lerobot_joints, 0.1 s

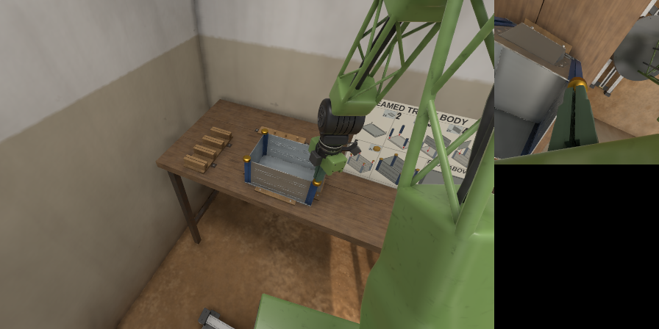R joints -15 20 139 1 20 69, 528 129 139, 0 0 -100, -81 -59 0, 2. Torso joints 605. Camera 17 217 706, 66 19 -73, 28 -96 0
{"j1.pos": -15.3, "j2.pos": 20.3, "j3.pos": 139.4, "j4.pos": 0.6, "j5.pos": 20.4, "j6.pos": 68.7, "grip.pos": 2, "t1.pos": 604.7}

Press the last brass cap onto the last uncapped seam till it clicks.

{"j1.pos": -15.3, "j2.pos": 20.3, "j3.pos": 139.5, "j4.pos": 0.6, "j5.pos": 20.4, "j6.pos": 68.7, "grip.pos": 0, "t1.pos": 604.6}
